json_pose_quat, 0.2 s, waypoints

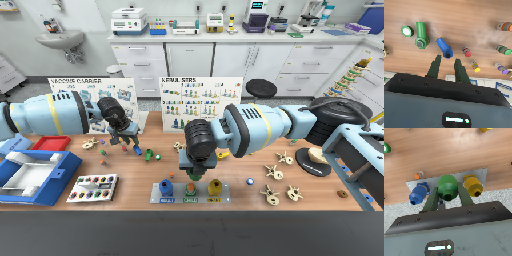R 347 -15 130, -1 2 -100, 5 -100 -2, 43. L 506 284 79, 0 0 -100, 11 99 0, 33. Base. Head 0 50. Camera 169 0 592, 64 0 -77, 0 -100 0
{"right": {"position": [0.347, -0.015, 0.130], "rotation": [0.008, -1.000, -0.027, 0.003], "gripper": 0.043}, "left": {"position": [0.506, 0.284, 0.079], "rotation": [0.002, 0.056, 0.998, 0.000], "gripper": 0.033}, "base": [0.000, 0.000, 0.000], "head": [0.000, 0.879]}

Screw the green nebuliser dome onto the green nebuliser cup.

{"right": {"position": [0.326, -0.009, 0.133], "rotation": [0.012, -0.983, -0.183, 0.004], "gripper": 0.034}, "left": {"position": [0.506, 0.283, 0.080]}, "base": [0.001, 0.000, 0.000], "head": [0.000, 0.873]}
